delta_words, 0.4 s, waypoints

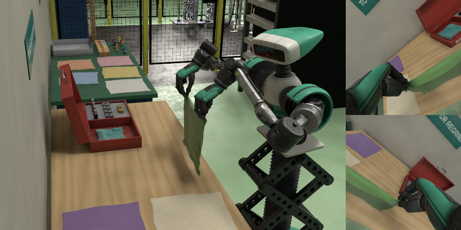R 69 650 1682, 0 100 0, -97 0 -26, 0, tips 15 38 126, 22 51 126, 7 50 126, -10 43 55, -22 42 51. L 134 652 1453, 0 100 0, 97 0 25, 0, tips 15 -47 123, 24 -45 124, 5 -49 124, -10 -43 56, -22 -42 51. Base. Camera 951, 1 41 91, 100 -2 0

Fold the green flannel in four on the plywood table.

R right 0t505537482i497484492m497484491r500500500l500500500 L right 0 open 1t504473486i494513494m500512492r500500500l501501500 B500500500
